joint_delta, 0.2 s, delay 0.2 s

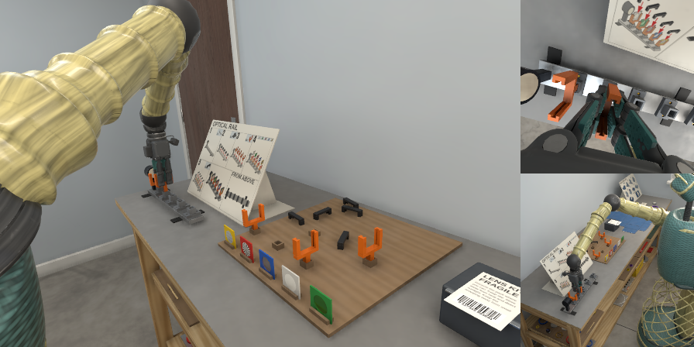R joints 117 -10 49 74 -45 -61 85, 758 264 947, -1 0 -100, -40 -92 0, 13. Torso joints 637. Base. Camera -7 -617 1284, 81 50 -30, 50 -86 -8

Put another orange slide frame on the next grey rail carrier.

R490500498500490506504487 T501 B500500500
